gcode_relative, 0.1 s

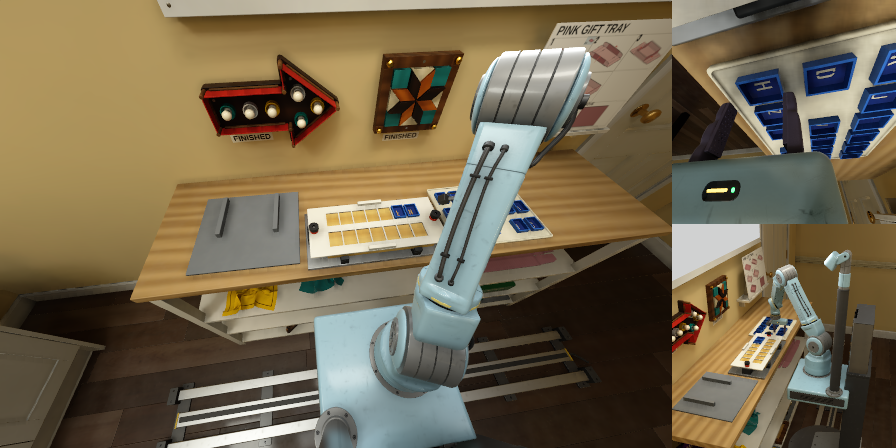R 395 -285 48, 1 -1 -100, 100 0 1, 57. Base. Camera 13 175 614, 59 -8 -80, -13 -99 0

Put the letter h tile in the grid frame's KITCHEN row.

G91 G1 X0.0 Y-0.1 Z-6.1 A0.1 B0.2 C0.0 S57.4
